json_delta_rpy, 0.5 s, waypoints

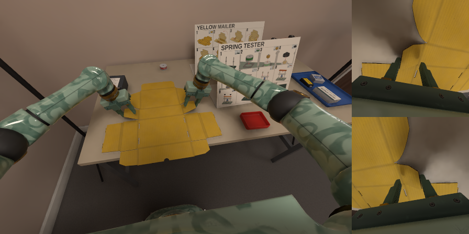R 587 -153 43, -1 23 -97, 1 -97 -23, 47. L 575 158 43, 1 -24 -97, 1 -97 24, 47. Base. Head -9 53. Camera 157 -11 520, 60 -9 -80, -15 -99 0

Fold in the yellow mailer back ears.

{"right": {"position": {"x": 0.6, "y": 70.7, "z": 20.0}, "rotation": {"roll": 11.2, "pitch": 0.3, "yaw": 0.0}, "grip": 0.41}, "left": {"position": {"x": -0.6, "y": -70.7, "z": 20.0}, "rotation": {"roll": -11.1, "pitch": 0.0, "yaw": -0.3}, "grip": 0.41}, "base": {"forward": -0.3, "left": 0.3, "turn_left": 0.0}}
